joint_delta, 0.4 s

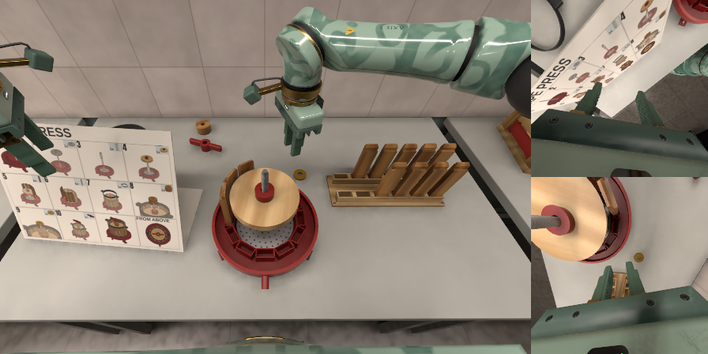R joints 99 19 -98 87 -116 100 106, 493 -65 1069, 1 1 -100, 94 34 1, 24. L joints 102 73 -87 112 138 -122 23, 403 373 1139, 0 -1 -100, -85 -52 1, 61. Torso joints 403. Base. Head -1 52. Camera 120 -1 1433, 62 -1 -79, -1 -100 0

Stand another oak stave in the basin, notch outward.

R490635482483501488461500 L500500500500500499501500 B500500500
